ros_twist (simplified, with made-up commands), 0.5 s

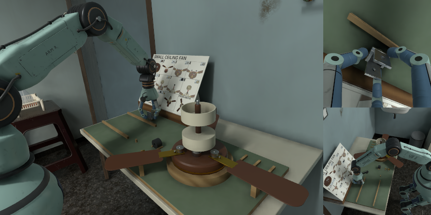R 579 43 805, -1 0 -100, 13 99 0, 42, tips 0 -28 147, 25 15 147, -26 15 147. Base. Camera -122 -612 1198, 72 60 -35, 61 -79 -8

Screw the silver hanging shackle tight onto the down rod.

twist: {linear: {x: -0.002, y: 0.000, z: -0.005}, angular: {x: 0.00, y: 0.00, z: 0.00}}
gripper: {position: 0.019}
thumb: {thumb_x: 0.000, thumb_y: 0.023, thumb_z: -0.010}
index: {index_x: -0.029, index_y: -0.017, index_z: -0.014}
middle: {middle_x: 0.030, middle_y: -0.015, middle_z: -0.013}
cmd_vel: {linear: {x: 0.000, y: 0.000}, angular: {z: 0.000}}
